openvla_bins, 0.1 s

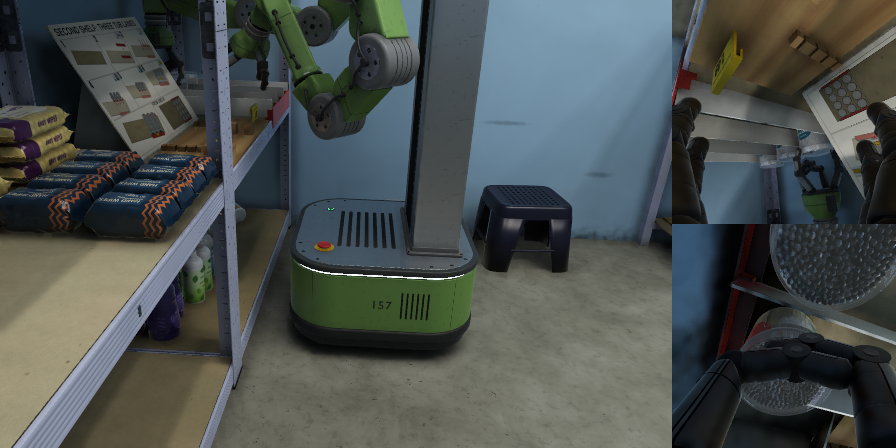R -512 -420 1600, -2 93 36, 95 -10 29, 0, tips 18 27 96, 18 -4 118, -18 49 147, -18 -49 147. L -254 -369 1386, -45 53 72, -82 7 -57, 126, tips 18 74 147, 18 -74 147, -18 -74 147, -18 74 147. Base. Camera 817, 3 -92 -39

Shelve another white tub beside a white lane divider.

128 130 129 128 128 128 0 128 128 128 128 128 128 128 128 128 128 128 128 128 128 128 128 128 128 255 128 128 128 128 128 128 128 128 128 128 128 128 128 128 128
